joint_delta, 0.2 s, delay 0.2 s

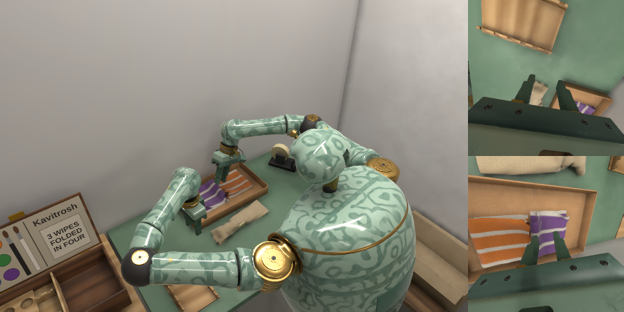R joints 108 13 -93 68 135 -85 67, 603 15 92, -5 39 -92, -16 90 40, 29. L joints 121 58 -96 121 138 -112 9, 454 247 132, 0 -1 -100, 100 -1 0, 44. Torso joints 199. Base. Camera -262 641 1087, 60 -49 -64, -65 -76 -4

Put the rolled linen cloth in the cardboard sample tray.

R516500502546523419443510 L486454500503480524527507 B500500500
